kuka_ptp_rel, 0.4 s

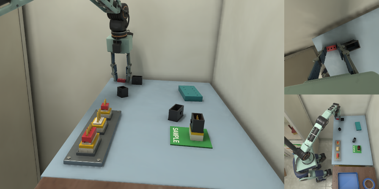R joints -29 58 23 57 -19 57 -11, 563 467 26, 11 18 -98, 86 -51 1, 45. Torso joints 236. Base. Camera 306 -566 301, 31 90 -32, 95 -31 4

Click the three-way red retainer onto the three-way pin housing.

PTP_REL {A1 0.24, A2 -0.03, A3 0.21, A4 0.10, A5 0.25, A6 -0.11, A7 -0.20}
GRIP(6.1)
